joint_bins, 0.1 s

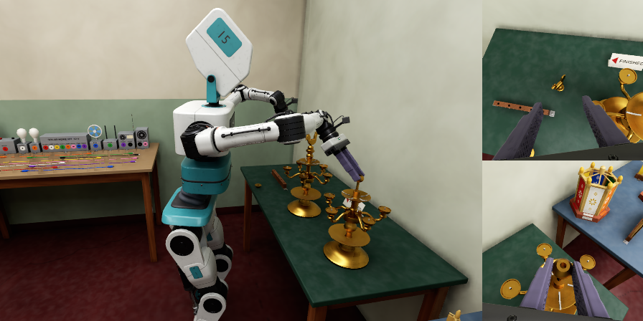R joints 105 16 -101 84 61 -96 -76, 626 -150 350, 56 -43 -71, -61 -79 0, 32. L joints 135 70 -122 127 78 -88 -94, 449 366 344, 42 27 -87, 53 -85 0, 66. Torso joints 377. Base. Camera 248 -1112 741, -5 94 -34, 100 6 2

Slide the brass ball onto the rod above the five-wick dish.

125 129 126 130 125 130 131 0 128 128 128 128 128 128 128 132 128 128 128 128
